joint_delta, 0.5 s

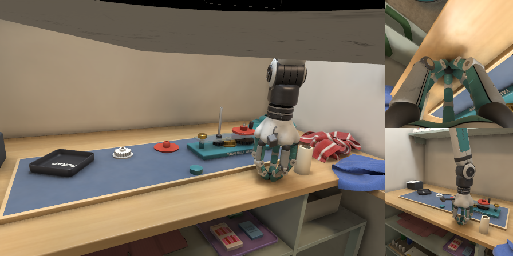R joints 9 56 106 0 17 -16, 528 -76 15, 0 0 -100, 99 12 0, 14, tips 0 -15 147, 14 -4 147, 8 13 147, -10 12 147, -14 -6 146. Torso joints 861. Camera -28 181 289, 96 -8 -27, -7 -100 5

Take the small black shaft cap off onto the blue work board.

R500503498502500496519t500489499i510496499m507508499r494510499l490497500
